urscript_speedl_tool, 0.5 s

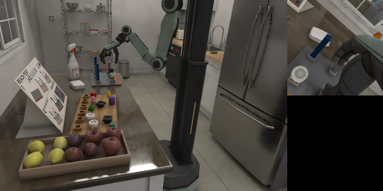R -240 388 1572, -5 100 0, -95 -4 -30, 71, tips 20 11 149, 31 101 150, 9 101 150, -13 49 78. Base. Camera 1462, 2 39 92, 100 -4 0

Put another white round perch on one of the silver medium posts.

speedl(in_tool([0.229, 0.056, -0.042, 0.01, 0.01, -0.24]), a=5)
rq_move(96)
set_thumb([0.000, 0.000, 0.000])
set_index([0.000, 0.000, 0.000])
set_middle([0.000, 0.000, 0.000])
set_ring([0.000, 0.000, 0.000])
set_base([0.000, 0.000, 0.000])
